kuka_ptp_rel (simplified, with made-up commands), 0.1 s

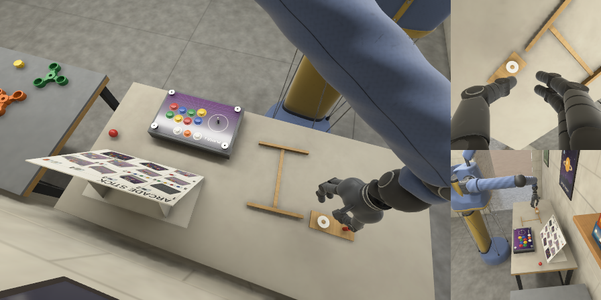R joints 96 10 -112 89 -71 7 -58, 765 71 134, -3 -3 -100, -68 -74 4, 35, tips 0 -29 177, 15 28 178, -15 28 178. Torso joints 811. Base. Camera 971 -183 765, -36 -17 -92, -40 92 -1

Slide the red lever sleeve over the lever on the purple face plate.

PTP_REL {A1 -0.73, A2 -2.39, A3 0.00, A4 -3.08, A5 -0.01, A6 0.41, A7 -0.49}
GRIP(35.5)
